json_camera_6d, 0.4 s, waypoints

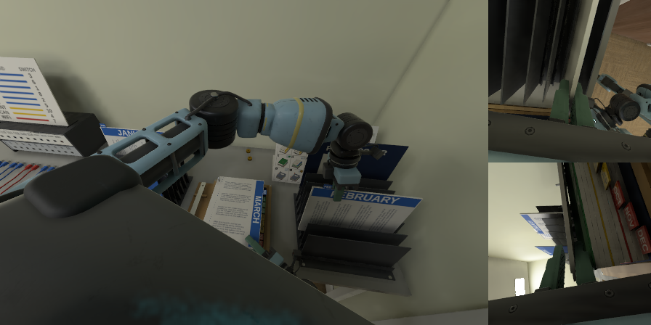R 18 262 580, -68 -48 55, 8 70 71, 14. L 275 99 516, 15 82 55, -13 56 -82, 5. Base. Head 30 45. Camera 681, 0 -71 -71
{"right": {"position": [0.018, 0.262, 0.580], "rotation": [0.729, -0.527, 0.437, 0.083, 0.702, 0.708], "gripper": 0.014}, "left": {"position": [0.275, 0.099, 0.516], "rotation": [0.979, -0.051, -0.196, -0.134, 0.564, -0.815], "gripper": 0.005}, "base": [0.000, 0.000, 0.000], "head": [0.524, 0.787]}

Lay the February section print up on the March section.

{"right": {"position": [0.031, 0.274, 0.532], "rotation": [0.721, -0.554, 0.415, 0.100, 0.676, 0.730], "gripper": 0.030}, "left": {"position": [0.178, 0.049, 0.498], "rotation": [0.978, -0.055, -0.199, -0.134, 0.565, -0.814], "gripper": 0.000}, "base": [0.000, 0.000, 0.000], "head": [0.524, 0.786]}
